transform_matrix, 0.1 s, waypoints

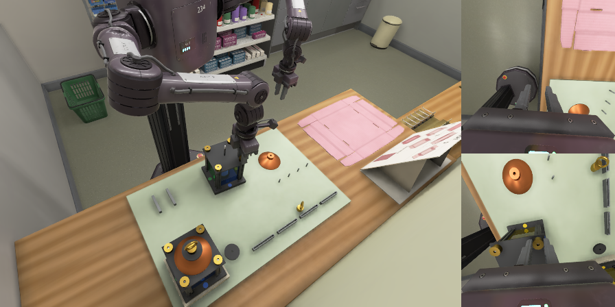R 449 -101 163, 0 0 -100, 87 -50 0, 22. L 356 297 161, 0 0 -100, 94 -34 0, 29. Base. Camera 712 -543 818, -36 51 -78, 77 64 6
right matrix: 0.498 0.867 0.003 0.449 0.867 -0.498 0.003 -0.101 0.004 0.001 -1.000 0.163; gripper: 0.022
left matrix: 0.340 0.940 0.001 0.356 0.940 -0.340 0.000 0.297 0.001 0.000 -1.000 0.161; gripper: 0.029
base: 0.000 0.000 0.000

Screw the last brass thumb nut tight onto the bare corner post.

right matrix: 0.830 0.558 0.008 0.450 0.558 -0.830 -0.001 -0.101 0.006 0.005 -1.000 0.164; gripper: 0.017
left matrix: 0.347 0.938 0.001 0.356 0.938 -0.347 -0.001 0.297 -0.001 0.001 -1.000 0.161
